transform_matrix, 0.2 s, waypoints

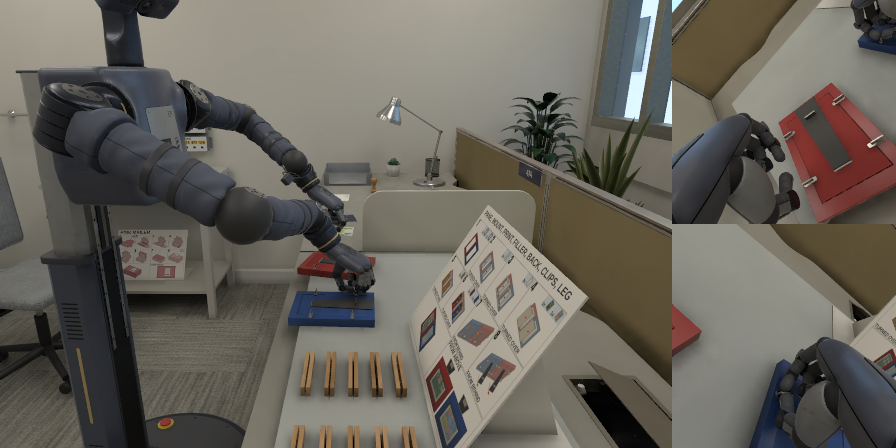R 523 47 50, 0 -1 -100, 100 -3 0, 0, tips 14 38 105, 19 54 107, 7 44 68, -10 41 61, -22 40 55. L 429 306 118, 0 0 -100, -98 20 0, 6, tips 18 -32 106, 18 -62 108, 6 -44 74, -10 -40 66, -22 -39 60. Base. Camera 600 -990 541, -11 95 -29, 99 11 -1
right matrix: 0.028 1.000 -0.002 0.523 1.000 -0.028 -0.006 0.047 -0.006 -0.002 -1.000 0.050; gripper: 0.000; thumb: 0.014 0.038 0.105; index: 0.019 0.054 0.107; middle: 0.007 0.044 0.068; ring: -0.010 0.041 0.061; little: -0.022 0.040 0.055
left matrix: -0.200 -0.980 0.000 0.429 -0.980 0.200 0.004 0.306 -0.004 0.001 -1.000 0.118; gripper: 0.006; thumb: 0.018 -0.032 0.106; index: 0.018 -0.062 0.108; middle: 0.006 -0.044 0.074; ring: -0.010 -0.040 0.066; little: -0.022 -0.039 0.060
base: 0.000 0.000 0.000

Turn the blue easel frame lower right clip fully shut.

right matrix: 0.016 1.000 0.001 0.524 1.000 -0.016 -0.007 0.047 -0.007 0.002 -1.000 0.053; gripper: 0.002; thumb: 0.013 0.033 0.105; index: 0.018 0.059 0.107; middle: 0.007 0.044 0.069; ring: -0.011 0.041 0.061; little: -0.022 0.040 0.056
left matrix: -0.200 -0.980 0.001 0.429 -0.980 0.200 0.004 0.306 -0.004 0.000 -1.000 0.118; thumb: 0.017 -0.032 0.106; index: 0.018 -0.061 0.108; middle: 0.006 -0.043 0.074; little: -0.021 -0.039 0.060
